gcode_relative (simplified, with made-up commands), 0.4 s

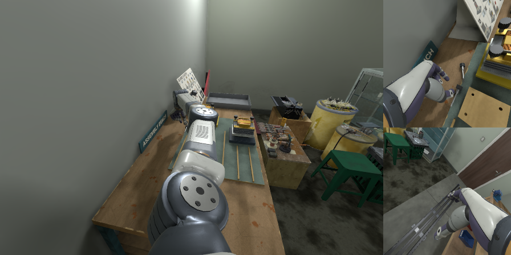R 625 1 272, 0 0 -100, 100 0 0, 96, tips 15 -12 123, 21 106 124, 4 106 125, -13 107 122, -28 104 102. L 110 958 60, 27 -3 -96, 51 -84 17, 14, tips 15 -27 124, 15 -67 126, 6 -44 75, -10 -40 67, -21 -40 59. Base. Head 83 31. Camera 61 89 551, 10 85 -52, 99 -12 0

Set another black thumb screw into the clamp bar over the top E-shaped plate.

T2 G91 G1 X9.2 Y-1.3 Z-2.6 A-4.2 B-8.9 C20.2 S14.2
